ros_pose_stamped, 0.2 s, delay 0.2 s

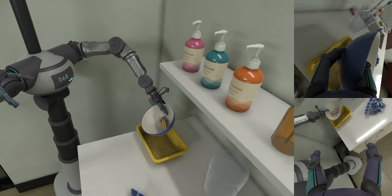R 203 -227 348, 58 46 -68, 27 -89 -37, 83, tips 0 -50 96, 8 49 97, -8 49 97. L 565 112 138, 77 -34 -54, -3 -87 50, 0, tips 0 6 94, 8 0 95, -8 -5 97. Camera 725 -501 658, -32 75 -58, 91 41 3
right_pose: {position: {x: 0.2033, y: -0.2273, z: 0.3482}, orientation: {x: -0.914, y: -0.066, z: -0.332, w: 0.225}}
right_gripper: {position: 0.0832}
right_thumb: {thumb_x: 0.0000, thumb_y: -0.0498, thumb_z: 0.0961}
right_index: {index_x: 0.0076, index_y: 0.0490, index_z: 0.0969}
right_middle: {middle_x: -0.0076, middle_y: 0.0490, middle_z: 0.0969}
left_pose: {position: {x: 0.5651, y: 0.1119, z: 0.1378}, orientation: {x: 0.871, y: 0.096, z: 0.418, w: 0.238}}
left_gripper: {position: 0.0000}
left_thumb: {thumb_x: 0.0000, thumb_y: 0.0064, thumb_z: 0.0936}
left_index: {index_x: 0.0076, index_y: 0.0004, index_z: 0.0948}
left_middle: {middle_x: -0.0076, middle_y: -0.0047, middle_z: 0.0967}

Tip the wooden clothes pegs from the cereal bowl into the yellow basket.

right_pose: {position: {x: 0.2029, y: -0.2274, z: 0.3483}, orientation: {x: -0.914, y: -0.066, z: -0.332, w: 0.225}}
left_pose: {position: {x: 0.5848, y: 0.1342, z: 0.1383}, orientation: {x: 0.871, y: 0.083, z: 0.426, w: 0.231}}
left_thumb: {thumb_x: 0.0000, thumb_y: -0.0117, thumb_z: 0.0814}
left_index: {index_x: 0.0076, index_y: 0.0142, index_z: 0.0855}
left_middle: {middle_x: -0.0076, middle_y: 0.0215, middle_z: 0.0769}
